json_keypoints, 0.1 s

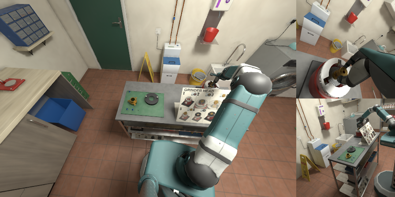R 738 -194 168, 0 0 -100, 96 -29 0, 14, tips 15 26 124, 16 65 125, 7 44 63. Base. Camera 9 192 796, 55 15 -82, 27 -96 0
{"arm": {"points": [738.6, -193.8, 288.5, 722.2, -189.1, 168.5, 754.5, -199.0, 168.5], "thumb": [15.2, 26.0, 124.2], "index": [15.6, 65.3, 125.2], "middle": [6.8, 44.5, 63.0]}, "base": [0.0, 0.0, 0.000]}

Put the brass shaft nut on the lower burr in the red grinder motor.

{"arm": {"points": [738.6, -193.9, 285.4, 728.7, -191.0, 165.4, 748.2, -196.9, 165.4], "thumb": [16.1, 35.6, 122.2], "index": [16.2, 56.2, 123.2]}}
